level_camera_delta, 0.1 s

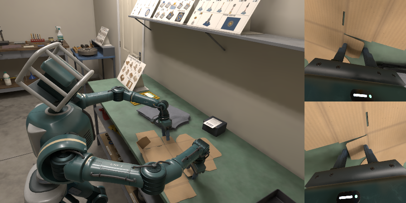R 231 761 722, -3 97 24, -35 -23 91, 51. L 120 759 1007, 15 97 -21, -35 25 90, 50. Base. Camera 781, 2 45 89, 100 -4 0

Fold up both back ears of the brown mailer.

R495487511508501498499 L504487489496499493500 B500500500
